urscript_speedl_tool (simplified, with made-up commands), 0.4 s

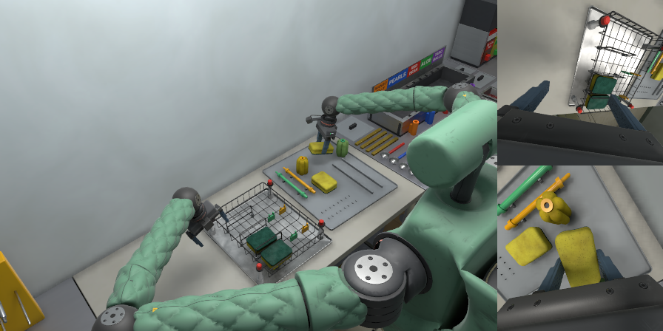R 250 1271 1562, -18 98 -10, -26 5 97, 58. L -197 1159 996, 27 94 21, 74 -34 58, 110. Base. Camera 2171, -4 66 75, 100 6 0

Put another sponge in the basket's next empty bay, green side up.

right: speedl(in_tool([0.011, -0.007, -0.002, 0.02, 0.05, -0.01]), a=5)
right: rq_move(122)
left: speedl(in_tool([0.003, 0.010, 0.004, -0.06, 0.00, 0.00]), a=5)
left: rq_move(0)
set_base([0.000, 0.000, -0.002])
